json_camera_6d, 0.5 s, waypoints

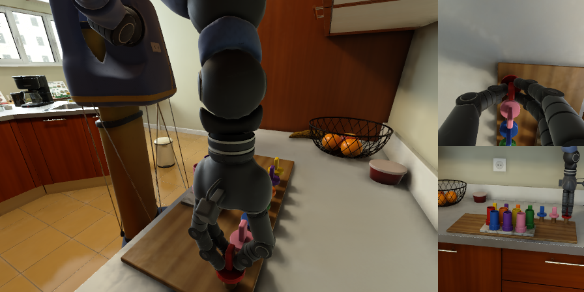R 19 176 328, 2 93 36, -90 -15 42, 8, tips 0 -16 177, 15 15 179, -15 15 179. Base. Camera 365, -2 -93 -37
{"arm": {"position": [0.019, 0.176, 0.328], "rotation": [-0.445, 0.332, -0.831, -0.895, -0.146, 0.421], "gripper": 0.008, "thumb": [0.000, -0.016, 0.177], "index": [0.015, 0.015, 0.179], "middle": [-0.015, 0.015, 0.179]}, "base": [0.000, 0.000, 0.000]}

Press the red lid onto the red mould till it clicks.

{"arm": {"position": [0.020, 0.154, 0.320], "rotation": [-0.445, 0.332, -0.831, -0.895, -0.146, 0.421], "gripper": 0.000, "thumb": [0.000, -0.009, 0.174], "index": [0.015, 0.009, 0.177], "middle": [-0.015, 0.011, 0.177]}, "base": [0.000, 0.000, 0.000]}
